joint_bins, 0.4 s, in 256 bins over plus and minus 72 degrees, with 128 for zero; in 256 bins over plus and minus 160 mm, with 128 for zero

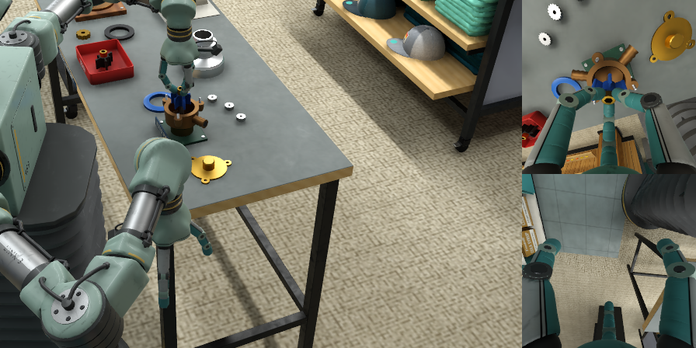R joints 91 52 -71 126 -127 134 116, 386 -235 190, 0 0 -100, 0 100 0, 142, tips 0 -82 147, 71 41 147, -71 41 147. L joints 92 79 -84 119 -127 119 -60, 374 417 139, 0 0 -100, 51 -86 0, 12, tips 0 14 146, 12 -7 146, -13 -7 146. Torso joints 330. Base. Camera 478 -1132 1162, 6 76 -64, 100 -3 5

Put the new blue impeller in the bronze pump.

128 128 128 128 128 128 128 255 128 128 128 128 128 128 128 128 128 125 128 127 128 128 124 128 0 128 128 128 128 128 128 128 128 128 128 128 128 128
